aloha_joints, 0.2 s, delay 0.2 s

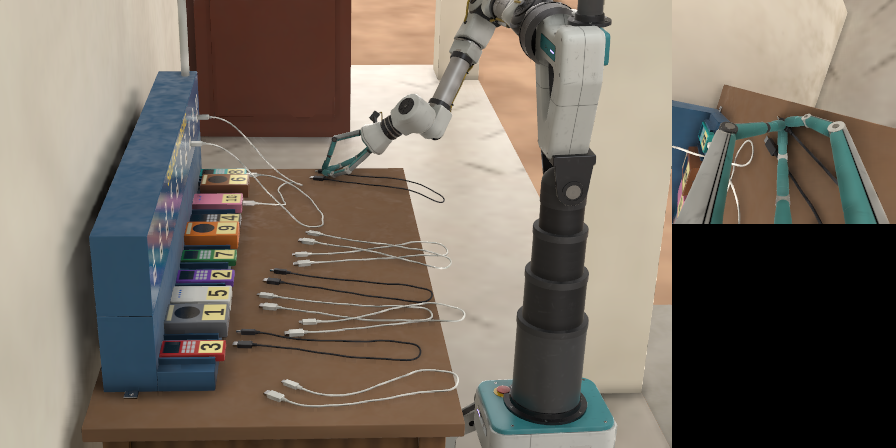R joints 48 88 -104 116 -24 -48 -55, 489 -507 13, 74 -28 -61, -57 21 -79, 2, tips 0 -4 197, 9 3 199, -9 2 199. Torso joints 377. Base. Camera 671 2198 1052, -7 -91 -40, -100 7 0
[0.832, 1.533, -1.818, 2.026, -0.424, -0.842, -0.961, 0.01, 0.000, -0.004, 0.197, 0.009, 0.003, 0.199, -0.009, 0.002, 0.199, 0.377, 0.000, 0.000, 0.000]

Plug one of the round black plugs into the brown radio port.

[0.831, 1.533, -1.819, 2.022, -0.427, -0.839, -0.958, 0.01, 0.000, 0.002, 0.195, -0.009, -0.004, 0.192, 0.009, -0.004, 0.192, 0.377, 0.000, 0.000, 0.000]
